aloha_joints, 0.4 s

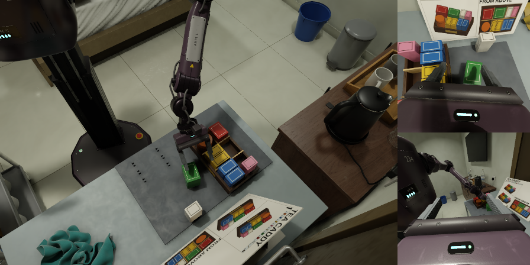R joints 37 97 -55 136 -3 52 -104, 319 -97 477, -8 99 -7, 99 8 -11, 110. L joints 37 81 -85 106 1 -30 -87, 486 404 129, 69 9 -72, 12 -99 -1, 85. Torso joints 896. Base. Camera 845 272 1015, -46 16 -87, 29 96 2
[0.654, 1.414, -1.480, 1.848, 0.020, -0.521, -1.513, 0.77, 0.651, 1.685, -0.964, 2.380, -0.045, 0.913, -1.814, 1.00, 0.896, 0.000, 0.000, 0.000]

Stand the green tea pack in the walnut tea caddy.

[0.630, 1.380, -1.496, 1.870, 0.054, -0.517, -1.579, 0.77, 0.652, 1.686, -0.965, 2.381, -0.045, 0.912, -1.814, 1.00, 0.896, 0.000, 0.000, 0.000]
